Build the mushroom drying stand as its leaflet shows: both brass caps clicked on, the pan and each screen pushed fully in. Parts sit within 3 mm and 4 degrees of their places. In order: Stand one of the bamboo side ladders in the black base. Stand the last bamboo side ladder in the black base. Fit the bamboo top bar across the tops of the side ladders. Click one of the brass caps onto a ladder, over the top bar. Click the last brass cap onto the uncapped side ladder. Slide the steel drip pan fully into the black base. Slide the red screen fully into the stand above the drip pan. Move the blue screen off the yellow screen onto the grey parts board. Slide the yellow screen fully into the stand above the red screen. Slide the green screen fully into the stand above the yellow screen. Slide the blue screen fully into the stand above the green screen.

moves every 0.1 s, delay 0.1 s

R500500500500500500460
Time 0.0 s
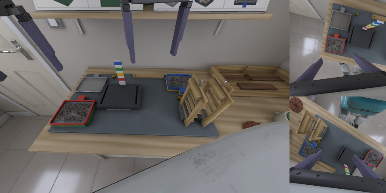C549 R508539324500600500406500467128e579483300 L421542308500600500594500533128e393488239

R507500499500500500460
R519500497500500500460
R534502495
R548505495500500500460e543513489
R555510495498502499460e546518487
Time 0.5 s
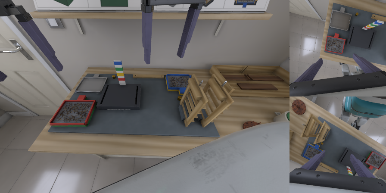C549 R522540322500600501406500467088e592487297 L421542308500600500594500533128e393488239

R557515495494506498472e542523489
R557517494488513497500e535526492
R557518491482519496500e529526493
R553515490480520496500
R547510491483517497500
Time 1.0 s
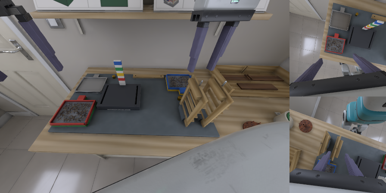C549 R553548318501597476400499492060e612501292 L421542308500600500594500533128e393488239

R538506493489512498500e518517490
R528503495494506499500e513507488
R519502497e508500489
R513503498e506499491
R507503498e503500495
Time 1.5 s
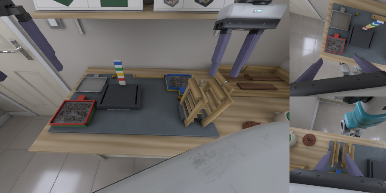C549 R568551315498594466400499503060e619506286 L421542308500600500594500533128e393488239

R503502499
hold
hold
hold
R500511498
R500522495e507517501
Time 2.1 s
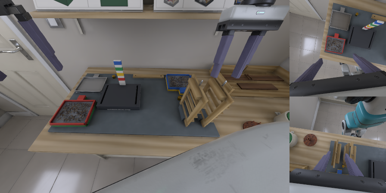C549 R568553314499594466400500503060e620507285 L421542308500600500594500533128e394488239

R500526494e508522502
R499525495e507520501
R499520496
R500514497500500500460
R500508498500500500460
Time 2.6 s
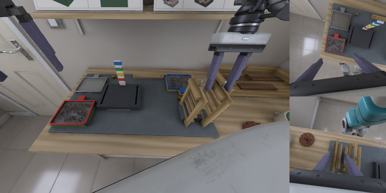C549 R568565312499594466400500503060e623517285 L421542308500600500594500533128e393488239

R500504499500500500460
R500501500500500500460
R500500500500500500463
hold
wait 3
R500488500
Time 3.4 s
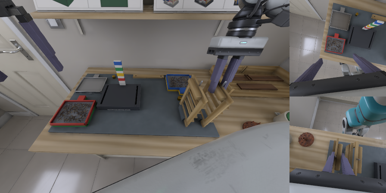C549 R568566312499594466400500503026e623517285 L421542308500600500594500533128e393488239

R500477498500501500500
R497474492500505500500
R493476481500510500500e503496492
R485480465500521500500e509508488
R478483452499533500500e513522487
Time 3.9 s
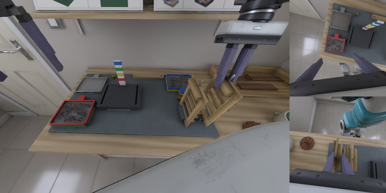C549 R566554306495594467401500515026e625516282 L421542308500600500594500533128e393487239

R473488452499539500500e512524488
R469492459499541501500e508519491
R463496470498542501500
R458499482498543501500
R454501500499543501500
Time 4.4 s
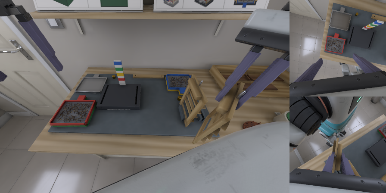C549 R549550284474594480439500579026e628523279 L421542308500600500594500533128e393488239

R452503516500543501500
R454504528500543501500
R459504536500543501500
R464503541500542501500e476465514
R467503543501542501500e471462512
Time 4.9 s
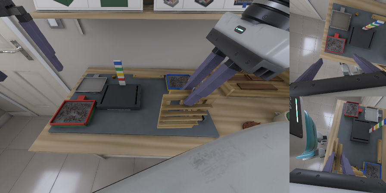C549 R525552296468594505515501599026e618505287 L421542308500600500594500533128e393488239

R470502543501543501500e466462512
R473502543501543501500e461462512
R475502543501543500500e454462511
R475502543501542500500e447465510
R473501543501541500500e441470509
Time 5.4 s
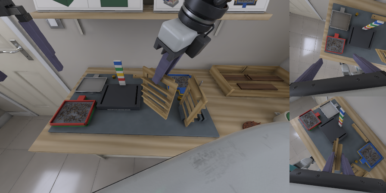C549 R510553319481594527582500557026e594485293 L421542308500600500594500533128e393488239

R472501541501539500500e438476509
R474502535502531500500e445485508
R477502528502522500500e456493506
R481503520501513501500
R485503514501507501500
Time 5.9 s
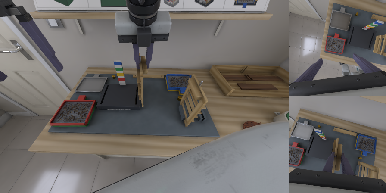C549 R497554337500594534600499502026e568478297 L421542308500600500594500533128e393488239

R489504510
R491505507
hold
hold
R500500500
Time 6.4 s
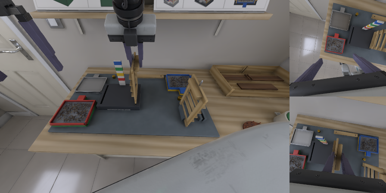C549 R492556341501594534600500498026e563479299 L421542308500600500594500533128e393488239

hold
hold
R500501500
R500503500499501499500
R500505500
R500505500
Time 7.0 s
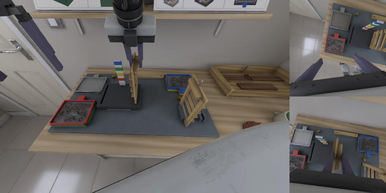C549 R492557341502594534600499498026e562479299 L421542308500600500594500533128e393488239

R500505500
R500505500
R500507500
R500500500
hold
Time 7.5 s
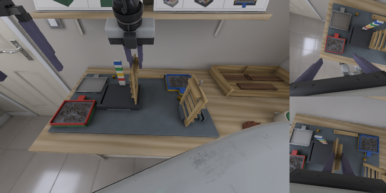C549 R492558342502594534600499498026e562480300 L421542308500600500594500533128e393488239

hold
hold
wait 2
R500495500500500499500
R500492499
R500494499
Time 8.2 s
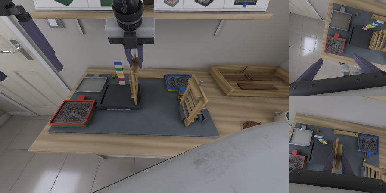C549 R492556341502594534600498498026e562479299 L421542308500600500594500533128e393488239

hold
hold
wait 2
R500501500
R500503501501500501500
R500505501
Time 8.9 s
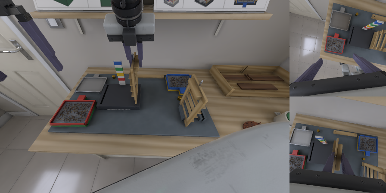C549 R492556341502594534600498498026e562479299 L421542308500600500594500533128e393488239

R500505501
R500506500
R500506500
R500505500
R500505500
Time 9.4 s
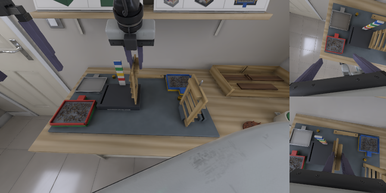C549 R492559342501594535600499498026e562480300 L421542308500600500594500533128e393488239

R500505500
R500505500
R500505500
R500506500
R500505500
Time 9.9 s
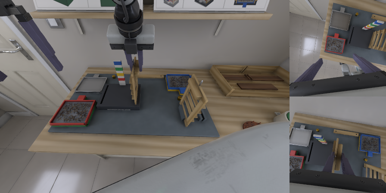C549 R492562342502594534600499498026e562480301 L421542308500600500594500533128e393488239

R500504499
R500503499
hold
hold
hold
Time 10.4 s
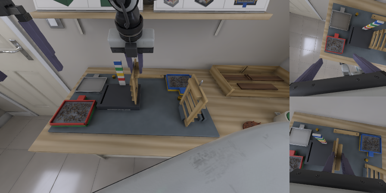C549 R492564342502594535600499498026e562481301 L421542308500600500594500533128e393488239

R500500500500500500510
R500500500500500500503
R500500500500500500534
hold
hold
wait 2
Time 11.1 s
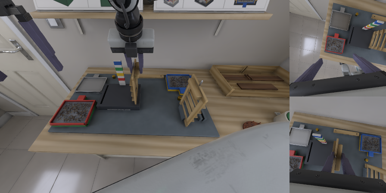C549 R492564342502594535600499498046e562481301 L421542308500600500594500533128e393488239

hold
hold
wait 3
R501492498499495500500
R501485495499488500500
R503483493498484500500
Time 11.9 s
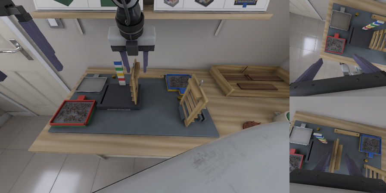C549 R493561341499594534600499506060e565481301 L421542308500600500594500533128e393488239

R506484493498482500500
R507486493498481499500
R509488492498479499500
R511488490497474499500
R515488488496468498500e530512500
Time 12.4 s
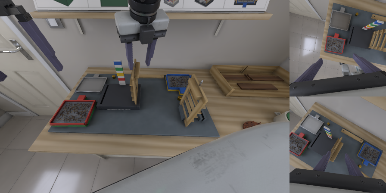C549 R497553336487595527589499545060e579484301 L421542308500600500594500533128e393488239

R518489487496464497500e529514500
R520490486497461497500e527517502
R521492486497460496500e523517503
R522494487497459496500e517515503
R523496488498459495500
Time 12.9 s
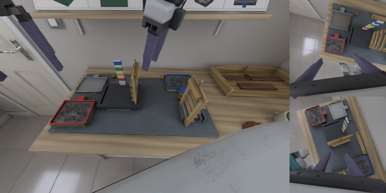C549 R508548329480598508535500594060e593493302 L421542308500600500594500533128e393488239

R524498488499460495500
R525498489500460495500
R526499490501460495500
R527501491501460495500e509508499
R527502491501459495500e509506497
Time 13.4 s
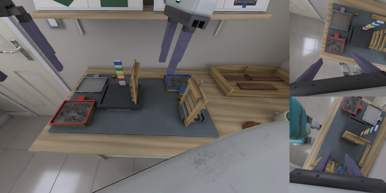C549 R522547323488599496460499592060e599500302 L421542308500600500594500533128e393488239

R528502492502459496500
R529503492503460496500
R530505492504460496500
R530505491504460497500
R529504490503464498500e521512488
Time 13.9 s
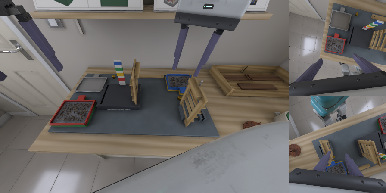C549 R538549318498600497407500538060e607506299 L421542308500600500594500533128e393488239

R527503489503470499500
R521504490502479499500
R514504493501487499500
R507503497
R502501499500499500500
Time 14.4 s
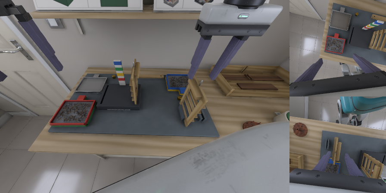C549 R548551314500600500400500503060e615512294 L421542308500600500594500533128e393488239

hold
hold
hold
R499512500
R499523500
R500527500
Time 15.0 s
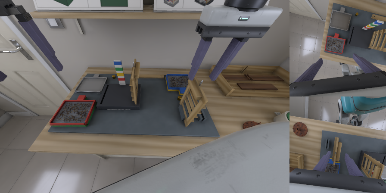C549 R548554313500600500400500503060e616514294 L421542308500600500594500533128e393488239

R500526499
R500521499
R500515500500500500460
R500508500500500500460
R500504500500500500460
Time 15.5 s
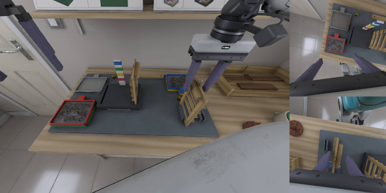C549 R548566313500600500400500503060e618518294 L421542308500600500594500533128e393488239

hold
R500500500500500500460
R500499500500500500463
hold
hold
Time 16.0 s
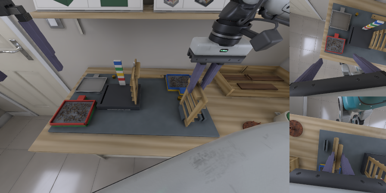C549 R548566313500600500400500503026e618518293 L421542308500600500594500533128e393488239

hold
hold
R500491500
R500481500e496489500
R500473500
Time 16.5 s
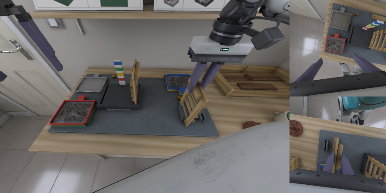C549 R548563313500600500400500503026e617516293 L421542308500600500594500533128e393488239

R500469500
R500468500
R500469500
R500476500
R501484500
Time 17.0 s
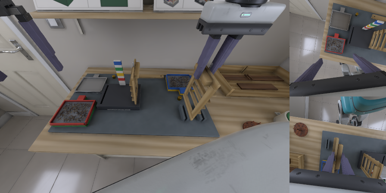C549 R548547313500600500400500503026e614510295 L421542308500600500594500533128e393488239

R501493500
hold
hold
hold
B500500501
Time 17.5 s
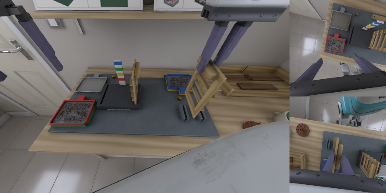C549 R548544313500600500400500503026e613509295 L421542308500600500594500533128e393488239

B499500508
B496500522
R499499500 L499500499 B493500538
R498499499 B492500552
B490499562
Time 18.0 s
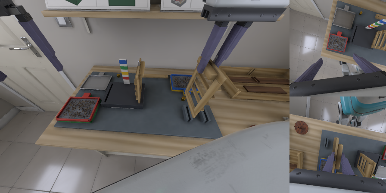C549 R548544313500600500400500503026e611509297 L421542308500600500594500533128e393488236

L499500500 B489499567
B489499568
B490499565
B491500558
B492500548
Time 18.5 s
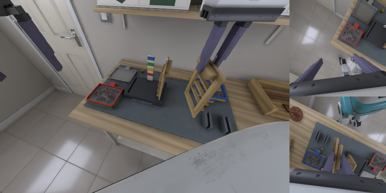C549 R548544313500600500400500503026e612509297 L420542308500600500594500533128e393488236

B494500535
L501500500 B497500520
hold
R501500501 L501500502
L501500501
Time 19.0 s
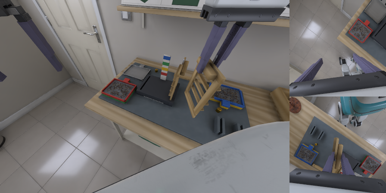C549 R548544313500600500400500503026e613509295 L421542308500600500594500533128e393488239

hold
hold
hold
hold
R490496495500501500500
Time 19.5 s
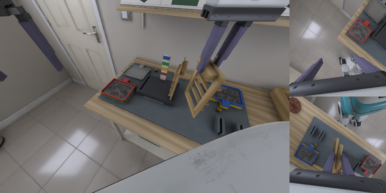C549 R548544313500600500400500503026e613509295 L421542308500600500594500533128e393488239

R477491489500502500500
R462487488500505500500
R452485491500507500500e463470514
R449488502500509500500e458471514
R449493516500511501500e457479514
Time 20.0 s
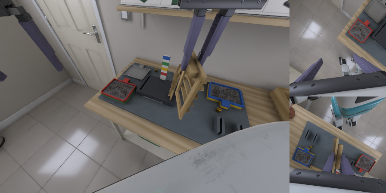C549 R527538310501600500401501514026e597497302 L421542308500600500594500533128e393488239

R454500531500512501500e458488515
R461505543500513501500e461495514
R468510551501513501500e465502514
R475514555501512501500e468506514
R480517557501510500500e469509513
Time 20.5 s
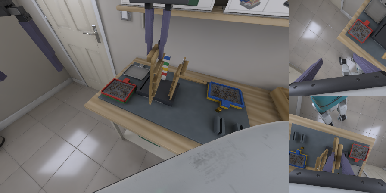C549 R507541332500600499407501537026e575494310 L421542308500600500594500533128e393488239

R485519558501508500500e469511512
R489521555
R493521551
R496519542502500500500
R498516531
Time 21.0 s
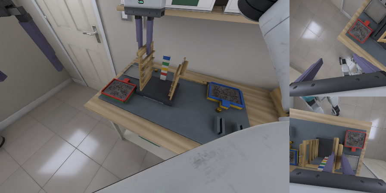C549 R500551360500600499410501543026e558501316 L421542308500600500594500533128e393488239

R500513521
R502511514
R501506507
R501502502
hold
